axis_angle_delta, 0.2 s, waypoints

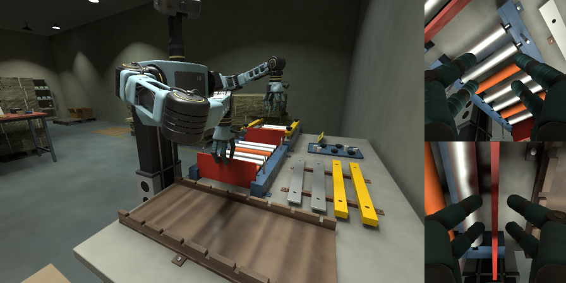R 263 -16 105, 1 0 -100, 1 -100 0, 26, tips 19 -21 131, 19 21 131, -19 21 131, -19 -21 131. L 342 412 253, 0 0 -100, 80 -60 0, 41, tips 19 29 131, 19 -29 131, -19 -29 131, -19 28 131. Base. Camera 575 -630 379, -49 83 -28, 86 50 -3

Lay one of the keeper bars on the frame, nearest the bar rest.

right position: 1.1 -2.1 4.5; rotation: -0.02 0.02 -1.00 3.0; gripper: 3.9; thumb: 0.0 -0.6 0.0; index: 0.0 0.7 0.0; middle: 0.0 0.7 0.0; ring: 0.0 -0.7 0.0
left position: 3.8 -3.5 -2.3; rotation: -0.01 0.01 1.00 6.0; gripper: 4.8; thumb: 0.0 0.3 0.0; index: 0.0 -0.3 0.0; middle: 0.0 -0.3 0.0; ring: 0.0 0.4 0.0
